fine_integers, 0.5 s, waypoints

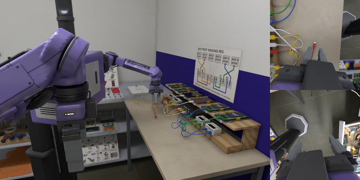R 279 -360 315, 0 0 -100, 42 -91 0, 94. L 367 469 106, 8 -30 -95, -96 -27 0, 26. Base. Camera 479 -656 556, -22 93 -30, 97 22 -1
27888,-35989,31468,-30666,-6772,-24,9400,36670,46922,10580,23347,-17719,3700,2585,0,0,0

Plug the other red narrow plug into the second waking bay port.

27872,-35979,31479,-30664,-6770,-23,9400,36620,47126,1519,23329,-17696,3688,2585,-7,0,1
